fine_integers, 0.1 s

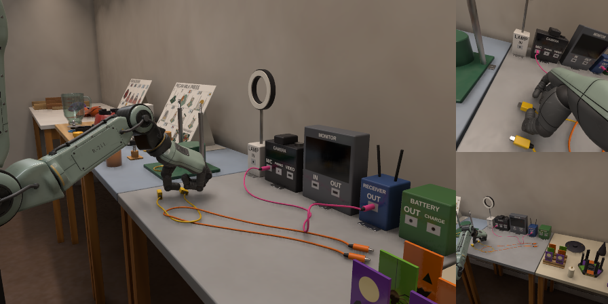R 290 392 16, -13 31 -94, 92 38 0, 17, tips 22 31 129, 23 82 131, 8 52 89, -13 48 80. Base. Camera 581 -569 346, -17 96 -22, 98 18 -2
28964,39213,1582,-15779,-23653,-2726,1749,2179,3063,12869,2283,8211,13064,816,5234,8942,-1344,4843,7951,0,0,0

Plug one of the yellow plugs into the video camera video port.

28335,39371,438,-14618,-24201,-2564,1788,2162,3022,12901,2278,8295,13071,818,5235,8954,-1342,4844,7899,17,0,2
